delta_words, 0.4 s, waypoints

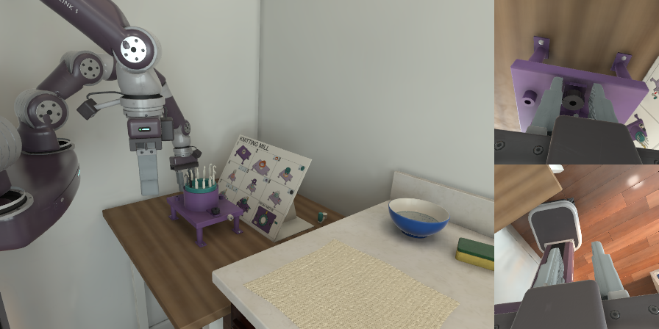R -170 221 549, 0 100 0, 27 0 -96, 36. L -223 489 1178, 10 98 -15, 81 0 58, 34. Base. Camera 599, 0 32 95, 100 -1 0

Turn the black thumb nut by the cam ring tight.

R right 1 tipaway 0 L right 18 down 1 near 29 tipaway 0 B500500500
